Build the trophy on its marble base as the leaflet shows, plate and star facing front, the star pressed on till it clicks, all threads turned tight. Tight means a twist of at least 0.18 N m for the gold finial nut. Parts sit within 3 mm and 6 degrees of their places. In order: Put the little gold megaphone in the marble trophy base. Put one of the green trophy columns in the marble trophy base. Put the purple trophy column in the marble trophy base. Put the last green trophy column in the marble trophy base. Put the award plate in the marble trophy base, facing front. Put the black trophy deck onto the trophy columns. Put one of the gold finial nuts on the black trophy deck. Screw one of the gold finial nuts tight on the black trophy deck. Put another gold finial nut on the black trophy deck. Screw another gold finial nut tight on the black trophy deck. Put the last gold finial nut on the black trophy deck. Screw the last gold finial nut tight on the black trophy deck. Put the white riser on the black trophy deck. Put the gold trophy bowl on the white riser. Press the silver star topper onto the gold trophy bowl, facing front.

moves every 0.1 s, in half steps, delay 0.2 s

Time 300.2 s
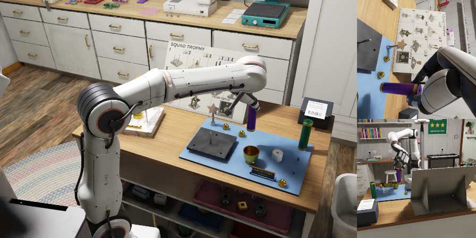C537 R552665493551580530448501586012t521542676i522587678m510563591r486559581l469558573e451603396

R410474550501476503500
R407474551501476503500
R407476551501474503500
R409474551501474503500
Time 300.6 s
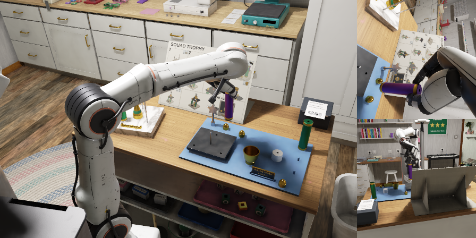C537 R532659505545581538434501575013t521542676i522587678m509564589r486560580l469559572e446602395

R410474552499474502500
R409476551499474502500
R410476550501476503500
R411474551501476503500
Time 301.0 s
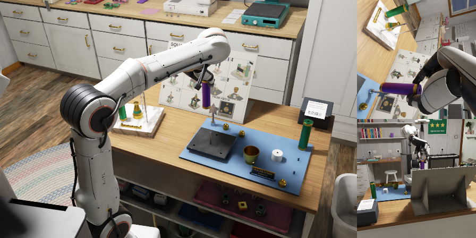C537 R512653516537581546421501562013t521542676i522587678m509564589r486560580l469559572e445602396

R411474551501476503500
R410476552501476503500
R409476551502478501500
R409476551502478501500
